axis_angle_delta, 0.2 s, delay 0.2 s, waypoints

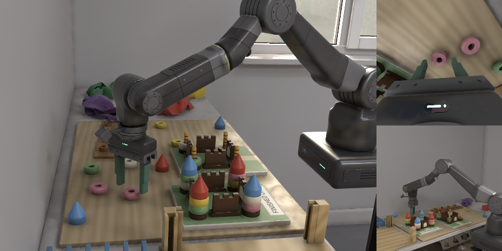R 730 195 868, 0 0 -100, 71 -71 0, 62. Base. Camera 796 1190 1339, -18 -93 -31, -98 18 4

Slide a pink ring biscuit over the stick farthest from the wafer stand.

position: 0.0 0.0 -1.8; rotation: 0.92 -0.34 -0.18 0.2
base: 0.0 0.0 0.0
